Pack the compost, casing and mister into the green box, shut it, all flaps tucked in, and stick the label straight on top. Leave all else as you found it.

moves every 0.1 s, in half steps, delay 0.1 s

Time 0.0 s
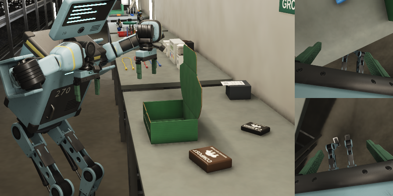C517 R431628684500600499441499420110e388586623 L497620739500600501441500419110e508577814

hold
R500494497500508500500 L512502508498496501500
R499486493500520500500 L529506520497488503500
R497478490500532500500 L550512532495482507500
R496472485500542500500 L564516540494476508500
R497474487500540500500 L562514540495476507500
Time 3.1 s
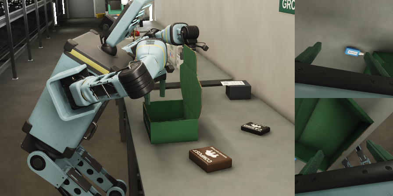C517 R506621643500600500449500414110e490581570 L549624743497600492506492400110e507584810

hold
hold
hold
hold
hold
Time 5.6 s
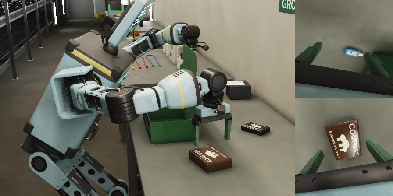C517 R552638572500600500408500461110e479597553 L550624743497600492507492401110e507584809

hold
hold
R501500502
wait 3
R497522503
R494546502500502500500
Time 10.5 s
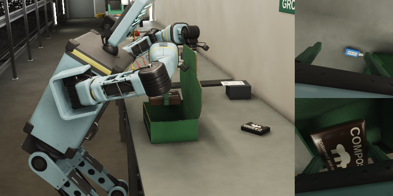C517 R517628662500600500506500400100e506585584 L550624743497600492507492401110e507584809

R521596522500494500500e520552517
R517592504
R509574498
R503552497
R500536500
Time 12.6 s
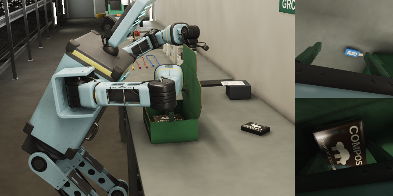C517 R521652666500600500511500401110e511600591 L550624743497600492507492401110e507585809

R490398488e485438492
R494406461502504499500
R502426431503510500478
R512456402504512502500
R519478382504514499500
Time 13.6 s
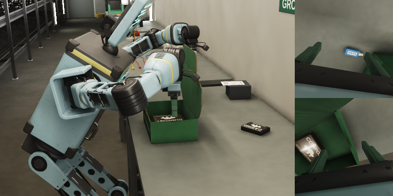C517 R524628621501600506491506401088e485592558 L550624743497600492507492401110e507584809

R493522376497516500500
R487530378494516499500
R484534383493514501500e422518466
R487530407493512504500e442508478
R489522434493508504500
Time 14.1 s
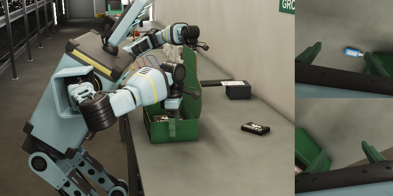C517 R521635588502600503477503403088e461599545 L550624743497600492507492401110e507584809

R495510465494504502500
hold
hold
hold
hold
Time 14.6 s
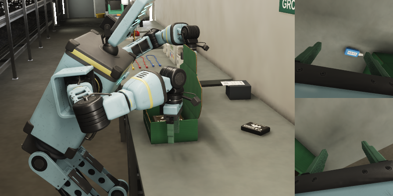C517 R520637582500600500475500403088e456600543 L550624743497600492507492401110e507584809

B502497503
B506492508
B510485514
B514479519
B518474523
B521471527
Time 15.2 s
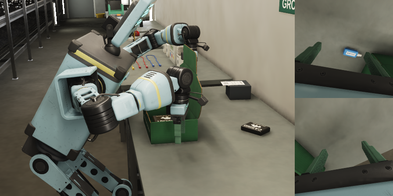C517 R527637579500600500479500402088e465600538 L551624742498600492511492401110e506584806

R502502499 B523469530
B524467532
B524466531
B524467531
B523469529
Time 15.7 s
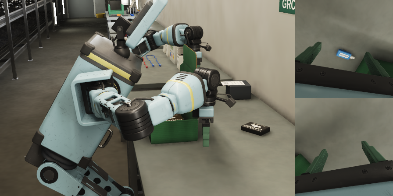C517 R549637573500600500490500401088e492600525 L554624736499600492522492403110e502584795

B521472527
B518475523
B514480519
B510486514
B506492508
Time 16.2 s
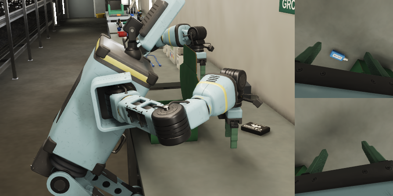C517 R569637569500600500499500400088e516600516 L558624732499600492531492405110e501584786

hold
hold
hold
hold
hold
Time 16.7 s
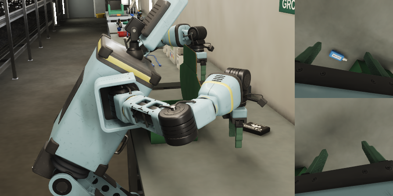C517 R571637569500600500501500400088e520600515 L558624732499600492532492406110e500584785

R514502530503508500500
R530502561503518500500
R544504591503526500500
R553504607503532500500
R556502615501536502500e589488585 Le498500501
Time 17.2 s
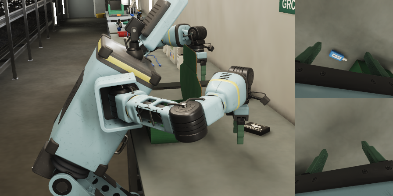C517 R577637580500600502489502401088e530600522 L558624732499600492532492406110e500584785

R558502616501536502500e581484591
R556500617501536502500 Le500500500
R555500616498536501500
R558500616499536498500
R555506613497536500500
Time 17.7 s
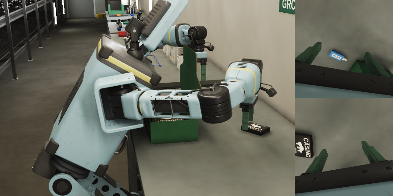C517 R593637612499600502456501410088e552595549 L559623732500600492532492406110e500584785

R555502613499538498500
R552502610497536497500
R543502586497528497500
R530500561500520497500
R517500530500510497500
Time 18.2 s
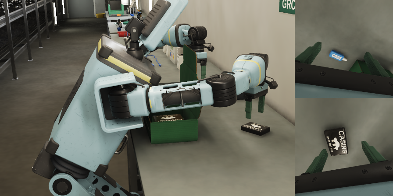C517 R606638639499600500431499428088e561594582 L559624732499600492532492406110e500584785

hold
hold
hold
R502522496
R503546495
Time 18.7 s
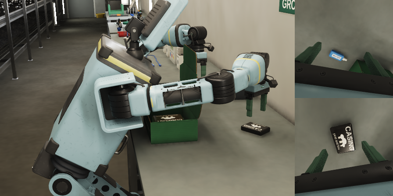C517 R609638645500600500426500433088e561594587 L558624732499600492532492406110e500584785

R503560497500502500500
R502562499
R500552500
R499540498
R500528500
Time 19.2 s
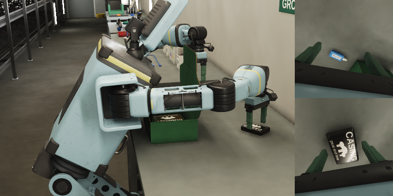C517 R610652644500600499426500433088e562602585 L559624732499600492532492406110e500584785

R500520500
R500510500
R500504500
hold
R500500500501500502479
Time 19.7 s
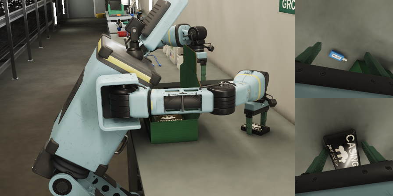C517 R610657644500600499425500433088e562604585 L558624732499600492532492406110e500584785

hold
hold
hold
hold
hold
hold
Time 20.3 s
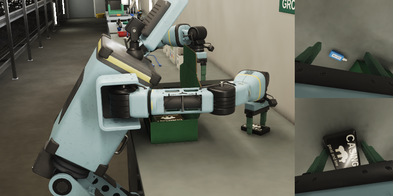C517 R610657644499600500426500433084e562604585 L558624732499600492532492406110e500584785

hold
R500490500
R500472500500500500496
R500452500
R500440500
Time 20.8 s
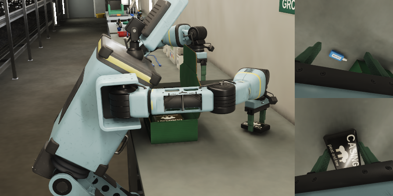C517 R610654644499600500426500433069e562603585 L559624732499600492532492406110e500584785

R500450500
R500476500
hold
hold
hold
R494496471500498500500
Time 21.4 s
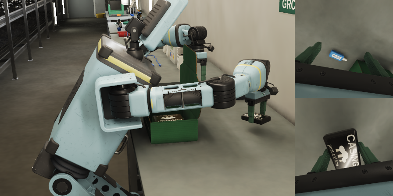C517 R610645644499600500426500433069e561598585 L559624732499600492532492406110e500584785

R489494439500494500500
R483490408500492500500
R479490390498492501500
R478488380500492503500
R477488379500490503500
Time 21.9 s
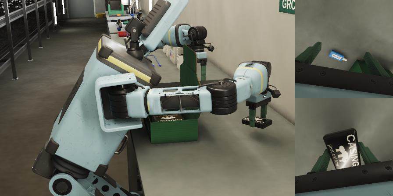C517 R607644629500600500429500430069e559598567 L559624732499600491532492406110e500584785

R476488380500490500500
R473488380500490500500
R474488381498490501500e443492410
R475488383498492501500
R475488383500492500500
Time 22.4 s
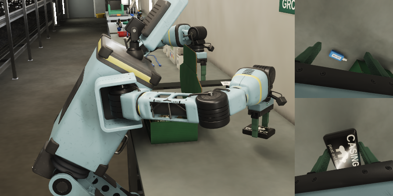C517 R599641593500600500436500423069e546598539 L558624732499600491532492406110e500584785

R476490387500492500500
R480492410500494500500
R486494439500496500500
R493496470
hold
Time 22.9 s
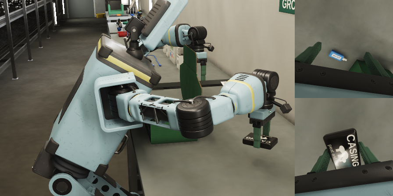C517 R593638567500600501441501419069e532599523 L558624732499600492532492406110e500584785

hold
hold
B499500500
B494501500
B485503500
B474505500
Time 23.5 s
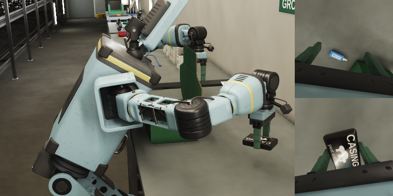C517 R592638566500600500441500419069e530599523 L558624732499600492532492406110e499584785

B462507501
B453509501
B447510501
B442511501
B438511501
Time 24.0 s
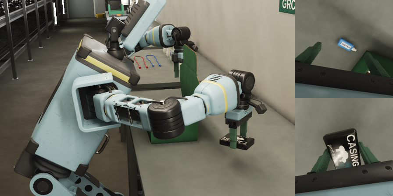C517 R570638568500600500442500419069e509599525 L536624734499600492533492406110e477584787

B436511501
B436511502
B438511502
B442511501
B448510500
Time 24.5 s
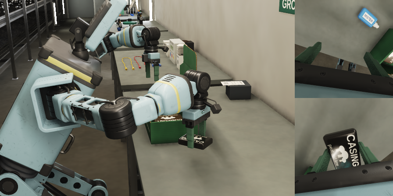C517 R535638571500600500442500419069e474599527 L500624737500600492533492406110e441584789

B456508501
B465506501
B475505501
B486503500
hold
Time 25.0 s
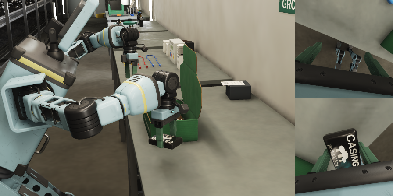C517 R512638572500600500442500418069e452599529 L476623739500600492533492406110e418584791

hold
hold
hold
hold
hold
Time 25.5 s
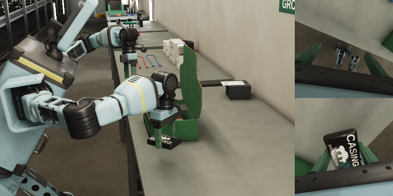C517 R512638572500600500442500418069e451599529 L476624739499600492533492406110e417584791

hold
R503490529503492500500 L526508497494484502460
R506478560504482499500 L553514495487468506460
R510470590506472498500 L577522493482452510460
R511464608506466498500 L593528490479442512465
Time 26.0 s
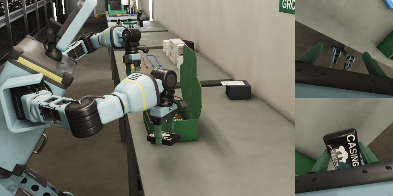C517 R512636579500600502448502415069e453598532 L481625738499599487544489411094e420585789

R512464618506464498500 L602530488477438516500e562510462
R512468620506464498500 L602530488476438518500e561508457
R510478622503464497500e551480580 L601528487477438519500
R509484620499462498500e549478590 L599530488477438522500
R509488617496462498500 L595530486477442522500
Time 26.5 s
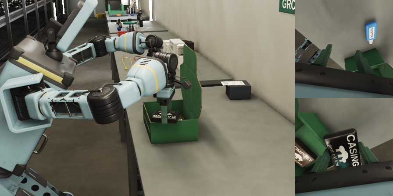C517 R515628607501600507475507403069e468594550 L505632735496594467584485447059e437588778

R510496612493464498500 L588530487478446521500
R512514596493470498500 L572520490483456517500
R517538577494476499500 L550516492487468513500
R520570546496486501500 L526508494492484506500
R521596519 L509502498
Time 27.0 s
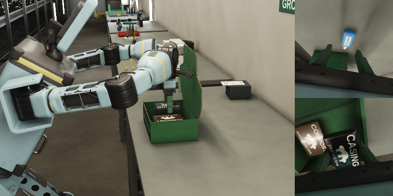C517 R518629636500600501508501400069e478592576 L528639732499586449600498495059e452596762

R517596504 L502500499500498500500
R508578501502500499500
R503554500
R499538498
R499524498
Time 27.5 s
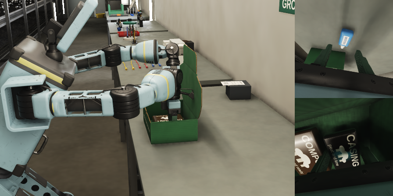C517 R523652641500600500512500401069e479603578 L530640731500585447600500500059e453596760

R499518498500500500510
R502510499
hold
R500500500
hold
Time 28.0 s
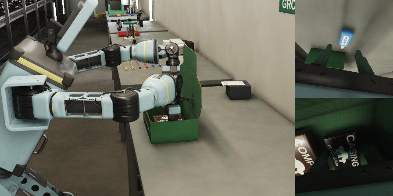C517 R523657641500600500512500401079e479605578 L530640731500585447600500500059e453596761

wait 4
R503500500
hold
hold
hold
R500478500 L503518487500502500500
R497452500 L505538475
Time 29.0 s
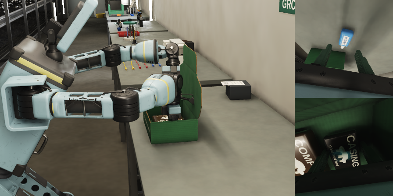C517 R523656641500600500512500401079e479605578 L530640731500585447600500500059e453596761

R493420498 L503552466
R486402493500502500500e496446495 L502556465
R478406477503510500500e490450472 L501546470
R470426452506520501500e483466442 L501536479
R466458419510532502500 L500526484
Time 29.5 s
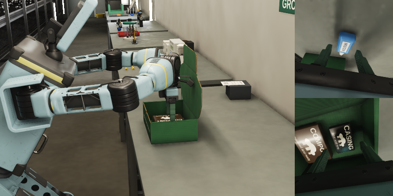C517 R520635639501600501509501400079e478595575 L531652723499585447600500499059e454602759

R464480394515540503500 L500518487500500500477
R465492386517544504500
R465492383516546507500 L502502499
R465492386515546508500
R467494392513542510500e426506408
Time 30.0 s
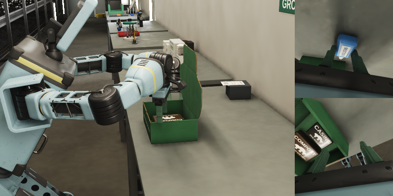C517 R510629611501599514472514405079e465596545 L531657721499585447600500499039e455604758

R474496415511532507500
R481496440507524505500
R490498469
R498500491501504502500 L500498500
L500482500
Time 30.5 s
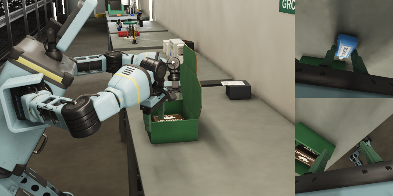C517 R504627591501597523447520418079e450598529 L531657721499585447600500499039e455604758

L500462500
L500444500
L497442500
L500462500
hold
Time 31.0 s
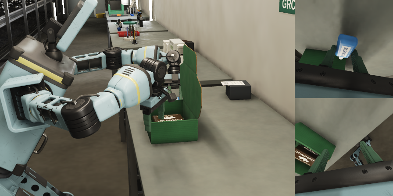C517 R504628591501597523446520418079e450598529 L531646721500585447600500499039e454599759

hold
hold
L484482493496500495500
L465462480490498491500
L449442464488496489500e449470571
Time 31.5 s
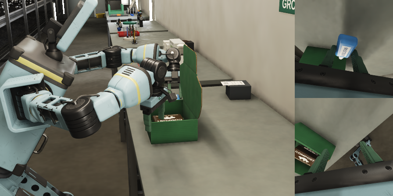C517 R504628591501597523446520418079e450598529 L530643720500584446600499499039e453598761

L441432445488494489500
L442434421492494491500
L449446402496492495500
L465466386501492502500
L482482375505492506500e533460446
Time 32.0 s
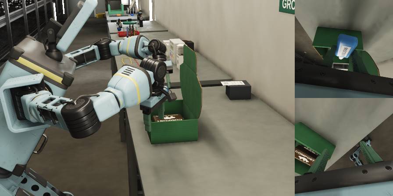C517 R504628591501597523446520418079e450598529 L515627702511579440599490505039e442589773

L498494372508494509500e550462419
L507500377509494514500e553474407
L516524406507496512500e545492416
L524546441504498507500e536514437
R500500500 L526566475501498504500
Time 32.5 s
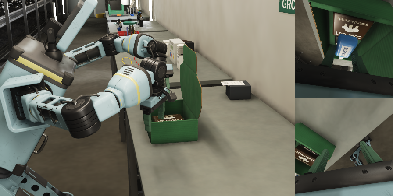C517 R504628591501597523446520418079e450598529 L514627671507584447599498511039e454581753

L519576495
L511564501
L505546503
L501530502
L500522500502500499513
